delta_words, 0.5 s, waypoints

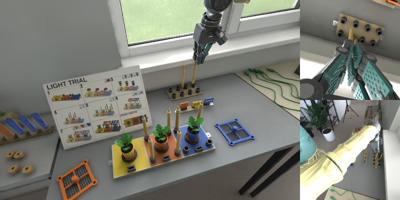R 189 295 598, -6 97 25, -97 0 -25, 4. Base. Camera 517, -5 66 75, 100 8 0

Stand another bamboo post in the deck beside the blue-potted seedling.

R left 51 up 40 near 183 tipaway 0 close 4 B500500500
